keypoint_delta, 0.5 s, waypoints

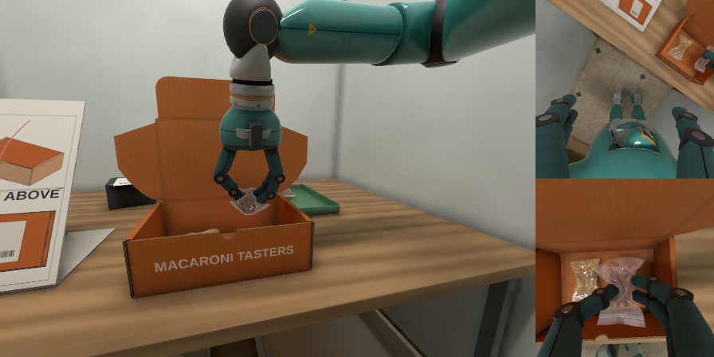R -32 99 353, -6 95 30, 97 -1 24, 17, tips 0 -17 144, 12 17 146, -12 17 146. L -202 -166 59, 0 100 0, 72 0 69, 126, tips 0 75 145, 12 -74 147, -12 -74 147. Base. Head -44 11. Camera 204, 0 20 98, 100 0 0

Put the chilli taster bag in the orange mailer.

R499568508502499502494500500t500502499i500499500m500498500 L500500500 B500500500 E500500
